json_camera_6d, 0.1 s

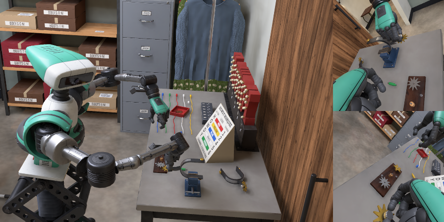R 7 241 1667, -5 88 48, -18 -48 86, 6, tips 18 32 107, 18 62 108, 6 44 74, -9 40 66, -21 39 60. L -46 73 1863, -5 90 43, -59 -37 72, 34, tips 15 -13 109, 15 -81 110, 6 -43 74, -10 -40 66, -21 -39 60. Base. Camera 1033, 5 -90 -42
{"right": {"position": [0.007, 0.241, 1.667], "rotation": [-0.982, 0.046, -0.185, -0.184, -0.482, 0.857], "gripper": 0.006, "thumb": [0.018, 0.032, 0.107], "index": [0.018, 0.062, 0.108], "middle": [0.006, 0.044, 0.074], "ring": [-0.009, 0.040, 0.066], "little": [-0.021, 0.039, 0.060]}, "left": {"position": [-0.046, 0.073, 1.863], "rotation": [-0.807, 0.212, -0.552, -0.588, -0.373, 0.717], "gripper": 0.034, "thumb": [0.015, -0.013, 0.109], "index": [0.015, -0.081, 0.110], "middle": [0.006, -0.043, 0.074], "ring": [-0.010, -0.040, 0.066], "little": [-0.021, -0.039, 0.060]}, "base": [0.000, 0.000, 0.000]}

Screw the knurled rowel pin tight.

{"right": {"position": [0.007, 0.240, 1.668], "rotation": [-0.774, 0.243, -0.585, -0.628, -0.413, 0.659], "gripper": 0.005, "thumb": [0.018, 0.032, 0.107], "index": [0.017, 0.062, 0.108], "middle": [0.006, 0.044, 0.073], "ring": [-0.009, 0.040, 0.066], "little": [-0.021, 0.039, 0.060]}, "left": {"position": [-0.046, 0.072, 1.863], "rotation": [-0.807, 0.211, -0.552, -0.588, -0.373, 0.718], "gripper": 0.035, "thumb": [0.015, -0.013, 0.110], "index": [0.015, -0.081, 0.111], "middle": [0.006, -0.043, 0.074], "ring": [-0.010, -0.041, 0.065], "little": [-0.021, -0.039, 0.059]}, "base": [0.000, 0.000, 0.000]}
